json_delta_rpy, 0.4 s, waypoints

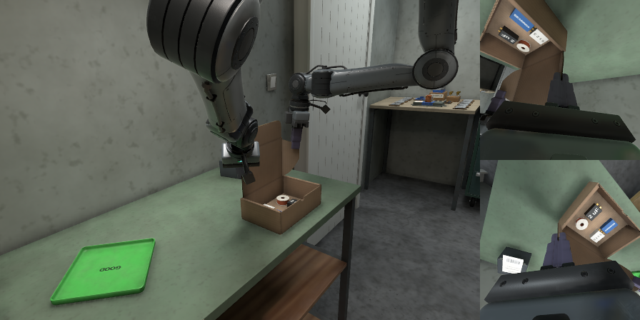R 363 -139 187, 8 8 -99, -74 67 -1, 2. L 356 144 176, 45 -46 -76, 72 69 1, 2. Base. Camera -190 706 483, 66 -68 -32, -73 -68 -6

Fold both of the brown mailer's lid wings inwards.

{"right": {"position": {"x": -9.5, "y": 10.9, "z": -0.1}, "rotation": {"roll": 0.1, "pitch": 0.5, "yaw": -18.0}, "grip": 0.00}, "left": {"position": {"x": -9.4, "y": -13.2, "z": -1.2}, "rotation": {"roll": -0.1, "pitch": -0.2, "yaw": 17.6}, "grip": 0.00}}
